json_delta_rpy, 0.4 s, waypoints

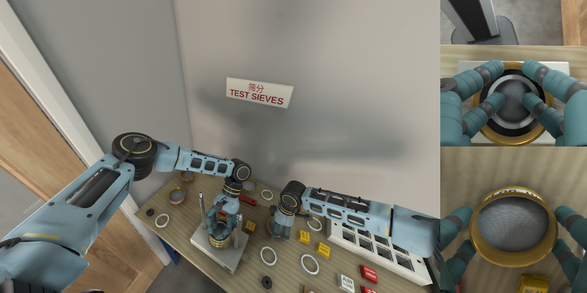R 473 -138 28, 0 0 -100, -100 2 0, 74, tips 19 -45 131, 19 45 131, -19 46 132, -19 -45 132. L 353 87 127, -59 17 -79, 28 96 0, 16, tips 19 15 131, 19 -17 131, -19 -17 131, -19 17 131. Base. Camera 138 22 662, 77 20 -61, 25 -97 0

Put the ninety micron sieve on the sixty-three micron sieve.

{"right": {"position": {"x": -0.1, "y": 0.0, "z": 0.2}, "rotation": {"roll": 0.4, "pitch": 0.0, "yaw": 0.0}, "grip": 0.50, "thumb": {"thumb_x": 0.0, "thumb_y": 7.6, "thumb_z": -0.4}, "index": {"index_x": 0.0, "index_y": -9.8, "index_z": -0.1}, "middle": {"middle_x": 0.0, "middle_y": -10.3, "middle_z": -0.4}, "ring": {"ring_x": 0.0, "ring_y": 9.7, "ring_z": -0.4}}, "left": {"position": {"x": -0.2, "y": 0.0, "z": -0.2}, "rotation": {"roll": 0.1, "pitch": 0.0, "yaw": 0.0}, "grip": 0.10, "thumb": {"thumb_x": 0.0, "thumb_y": -0.5, "thumb_z": 0.0}, "index": {"index_x": 0.0, "index_y": 2.6, "index_z": 0.0}, "middle": {"middle_x": 0.0, "middle_y": 2.5, "middle_z": -0.4}, "ring": {"ring_x": 0.0, "ring_y": -1.6, "ring_z": -0.4}}, "base": {"forward": 0.5, "left": 0.1, "turn_left": 0.0}}
